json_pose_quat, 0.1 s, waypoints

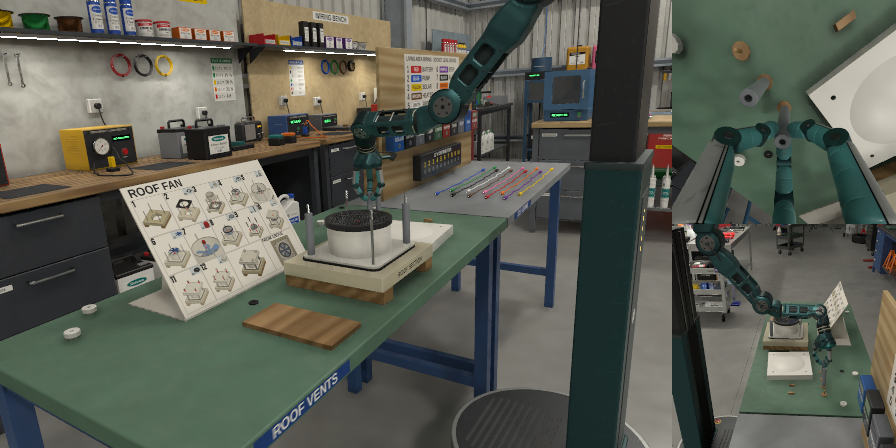R 582 -35 900, 0 0 -100, -46 89 0, 11, tips 0 -16 152, 11 7 151, -11 6 151. Base. Camera -268 1293 1233, 58 -77 -26, -81 -58 -6
{"arm": {"position": [0.582, -0.035, 0.900], "rotation": [0.000, 0.236, -0.972, 0.002], "gripper": 0.011, "thumb": [0.000, -0.016, 0.152], "index": [0.011, 0.007, 0.151], "middle": [-0.011, 0.006, 0.151]}, "base": [0.000, 0.000, 0.000]}

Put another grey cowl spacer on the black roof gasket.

{"arm": {"position": [0.581, -0.035, 0.914], "rotation": [-0.002, 0.239, -0.971, -0.001], "gripper": 0.000, "thumb": [0.000, 0.000, 0.143], "index": [-0.008, -0.004, 0.138], "middle": [0.009, -0.005, 0.138]}}
